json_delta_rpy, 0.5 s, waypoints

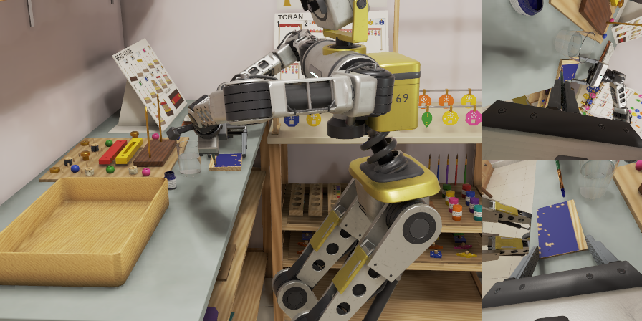R 301 -301 17, 13 73 -67, 98 -18 0, 89. L 361 -98 99, -13 -75 -65, -11 -64 76, 5. Base. Camera 506 1539 591, -13 -94 -31, -99 14 -4

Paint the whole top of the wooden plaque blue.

{"right": {"position": {"x": -0.1, "y": 0.1, "z": 0.0}, "grip": 0.72}, "left": {"position": {"x": 25.4, "y": 7.7, "z": 55.7}, "rotation": {"roll": 12.8, "pitch": -2.3, "yaw": -0.2}, "grip": 0.00}, "base": {"forward": -0.2, "left": 0.0, "turn_left": 0.0}}
